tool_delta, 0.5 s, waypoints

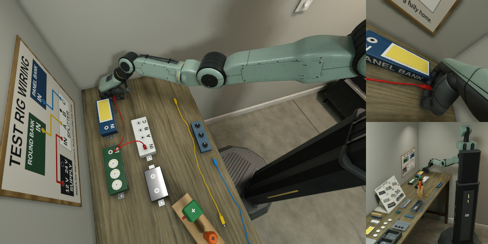R -315 740 541, -1 100 3, -100 -1 -3, 3, tips 22 39 129, 25 70 131, 8 52 89, -13 48 79. Base. Camera 738, 4 87 49, 100 -5 0

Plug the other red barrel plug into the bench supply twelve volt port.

R500499501500500500497t501507496i501493496m500500493r500500494
